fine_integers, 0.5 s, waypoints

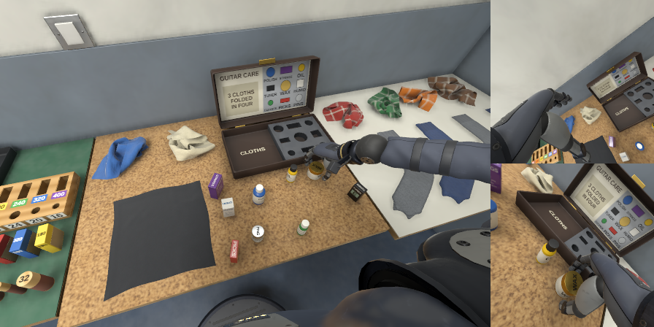R 459 -387 37, 0 0 -100, 97 24 1, 58, tips 14 9 124, 24 84 126, 7 81 125, -10 40 66, -21 39 60. L 499 -96 558, 0 0 -100, -100 0 0, 96, tips 15 12 123, 21 -106 124, 4 -106 125, -13 -107 122, -28 -104 102. Base. Head -18 52. Camera 121 -24 625, 59 -19 -79, -31 -95 0
45856,-38665,3748,19334,24738,82,5849,1449,907,12419,2357,8443,12562,667,8070,12533,-985,4012,6581,-2118,3867,5969,49938,-9608,55773,22227,-22202,0,9600,1503,1197,12309,2112,-10565,12424,396,-10618,12530,-1257,-10691,12154,-2816,-10436,10223,0,0,0,-3131,9078

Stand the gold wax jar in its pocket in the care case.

45995,-38716,3695,19395,24751,-25,4140,1509,1764,12422,2353,7557,12539,644,7170,12537,-999,4019,6614,-2070,3871,5993,49983,-9607,55768,22224,-22200,1,9600,1503,1197,12309,2112,-10565,12424,396,-10618,12530,-1257,-10691,12154,-2816,-10436,10223,6,0,4,-3111,9078
